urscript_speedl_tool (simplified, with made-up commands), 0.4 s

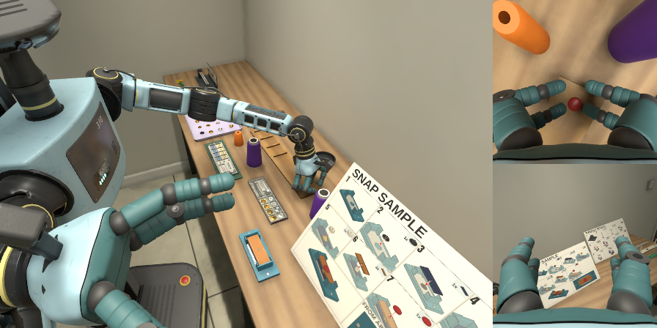R -32 212 120, 100 7 3, 2 22 -97, 112, tips 19 -66 131, 19 66 131, -19 66 131, -19 -66 131. L 187 690 643, 23 95 -21, -67 0 -74, 21, tips 19 19 108, 19 -18 108, -19 -19 108, -19 18 108. Base. Camera 703, -3 66 75, 100 4 0

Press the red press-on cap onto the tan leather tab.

right: speedl(in_tool([0.000, 0.000, 0.000, 0.00, 0.00, 0.00]), a=5)
right: rq_move(0)
right: set_thumb([0.000, 0.000, 0.000])
right: set_index([0.000, 0.000, 0.000])
right: set_middle([0.000, 0.000, 0.000])
right: set_ring([0.000, 0.000, 0.000])
left: speedl(in_tool([-0.001, 0.000, 0.002, 0.00, 0.00, 0.00]), a=5)
left: rq_move(213)
left: set_thumb([0.000, -0.005, 0.004])
left: set_index([0.000, 0.003, 0.005])
left: set_middle([0.000, 0.002, 0.006])
left: set_ring([0.000, -0.002, 0.005])
set_base([0.000, 0.000, 0.000])
